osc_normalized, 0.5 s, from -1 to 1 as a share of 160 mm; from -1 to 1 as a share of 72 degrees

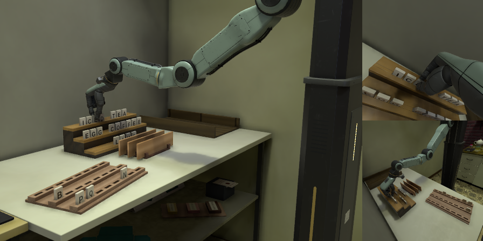R 881 45 140, 7 1 -100, 100 -3 7, 0, tips 19 43 149, 22 67 151, 8 53 78, -14 50 70. Base. Camera -456 1198 477, 59 -78 -20, -80 -60 1

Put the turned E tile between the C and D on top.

[0.001, 0.003, 0.057, 0.000, 0.000, 0.000, 0.85, -0.002, -0.044, 0.000, -0.007, 0.051, -0.006, 0.000, -0.003, 0.026, 0.000, -0.006, 0.029, 0.000, 0.000, 0.000]
